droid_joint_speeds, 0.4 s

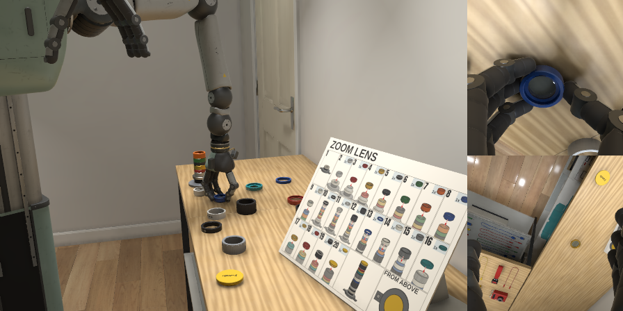R joints 135 -1 -116 82 -71 48 81, 515 45 1348, 0 0 -100, 0 100 0, 126, tips 0 -75 145, 23 74 147, 0 74 147, -23 74 147. L joints 17 99 -96 103 -13 -4 -76, 111 587 870, -3 -1 -100, 97 24 -3, 37, tips 0 25 144, 23 -18 146, 0 -30 147, -23 -19 145. Torso joints 923. Base. Camera 1275 -298 1363, -75 61 -24, 64 77 -5

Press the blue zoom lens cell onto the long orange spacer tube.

[0.00, 0.01, 0.00, 0.01, 0.00, 0.00, 0.00, 0.00, 0.000, 0.000, 0.000, 0.000, 0.000, 0.000, 0.000, 0.000, 0.000, 0.000, 0.000, 0.000, -0.01, 0.35, -0.05, 0.29, 0.10, 0.04, -0.07, 0.83, 0.000, 0.000, 0.000, 0.000, 0.000, 0.000, 0.000, 0.000, 0.000, 0.000, 0.000, 0.000, 0.000, 0.000, 0.000, 0.000]
